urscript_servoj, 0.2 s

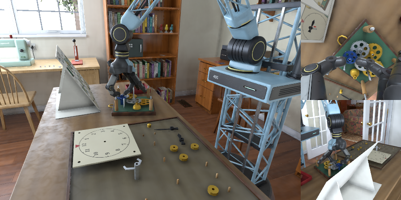R joints -2 33 -22 111 20 37 129, 645 -164 69, 4 -1 -100, -95 -31 -3, 23, tips 0 -24 158, 30 125 157, 0 22 160, -30 120 161. Torso joints 475. Base. Camera 912 663 396, -42 -83 -38, -89 45 2
servoj([-0.0411, 0.5844, -0.3916, 1.9435, 0.3553, 0.6530, 2.2529])
rq_move(216)
set_thumb([0.000, -0.024, 0.158])
set_index([0.030, 0.125, 0.157])
set_middle([0.000, 0.022, 0.160])
set_ring([-0.030, 0.120, 0.161])
set_torso([0.475])
set_base([0.000, 0.000, 0.0000])

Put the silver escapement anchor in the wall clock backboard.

servoj([-0.0601, 0.5465, -0.4107, 1.9337, 0.3311, 0.6985, 2.2635])
set_thumb([0.000, -0.025, 0.158])
set_index([0.030, 0.124, 0.157])
set_ring([-0.030, 0.124, 0.158])
set_base([0.000, 0.000, -0.0003])
